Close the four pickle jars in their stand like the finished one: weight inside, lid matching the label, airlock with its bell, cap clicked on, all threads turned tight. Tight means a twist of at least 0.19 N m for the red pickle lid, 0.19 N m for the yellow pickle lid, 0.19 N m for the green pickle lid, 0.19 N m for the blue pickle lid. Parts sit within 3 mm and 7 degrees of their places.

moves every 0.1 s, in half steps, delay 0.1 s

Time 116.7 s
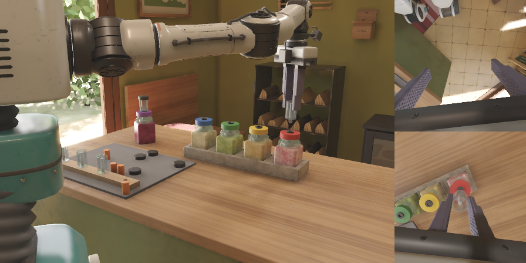C516 R567561525500600500544500410031e532508460 L333543458500600500406500465128e285464400

hold
R500510500
R500520500
R500524500
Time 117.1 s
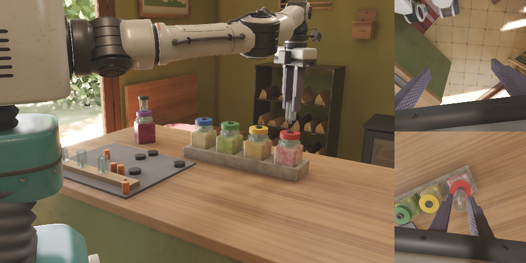C516 R567563525500600500544500410031e532508460 L333543458500600500406500465128e285464400

R500526500
R500524500
R501520498
R500518500
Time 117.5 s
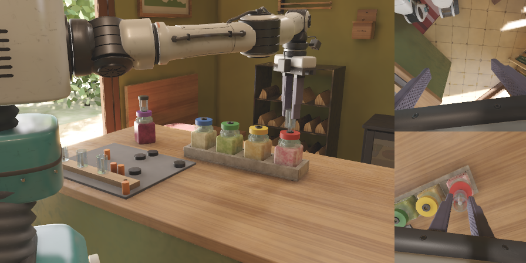C516 R567568525500600500544500410031e532508459 L333543458500600500406500465128e285464400

R500516500
hold
R500502500
hold
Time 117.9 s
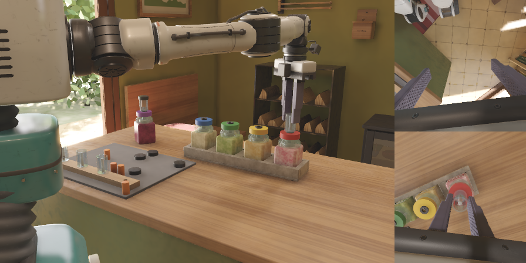C516 R567571525500600500544500410031e532507459 L333543458500600500406500465128e285464400

hold
R500500500500500500521
hold
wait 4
R500488500
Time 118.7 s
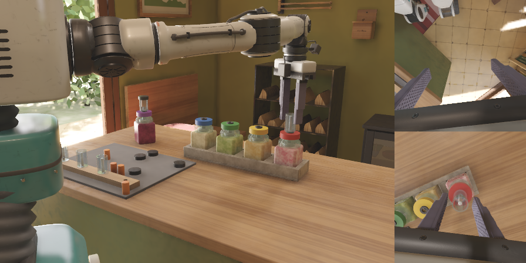C516 R567571525500600500544500410052e532507459 L333543458500600500406500465128e285464400

R500466500
R482452498500498500500
R451452495500494500500
R424464492500492500500e511486459
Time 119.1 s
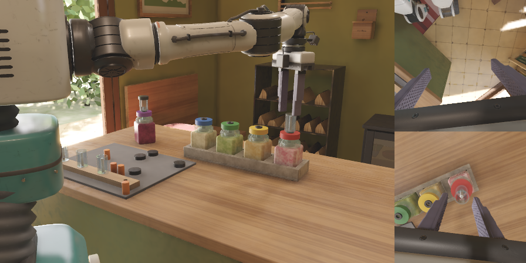C516 R562562525500600500546500411052e533506456 L333543458500600500406500465128e285464400

R406486489500492500500
R398504488499492502500
R397514486499492502500
R398518487499490502500
